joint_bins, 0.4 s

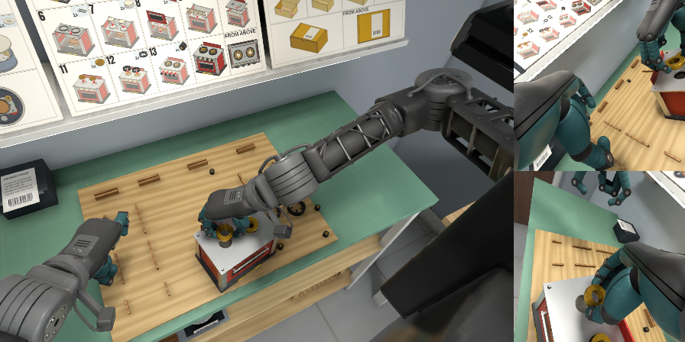R joints 75 31 -97 122 41 -58 53, 394 55 168, 2 2 -100, 64 77 3, 31, tips 15 21 124, 24 66 126, 6 67 125, -10 40 61. L joints 27 90 -48 133 66 -23 12, 436 247 212, 20 -17 -96, -74 62 -26, 32, tips 15 -14 108, 15 -79 109, 6 -43 74, -10 -40 66. Torso joints 540. Base. Camera 113 222 798, 48 -39 -79, -55 -83 9

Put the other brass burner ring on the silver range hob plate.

125 127 124 127 121 129 132 43 128 128 128 128 128 128 128 128 128 128 128 128 128 128 128 128 129 128 128 86 128 128 128 128 128 128 128 128 128 128 128 128 127 128 128 128
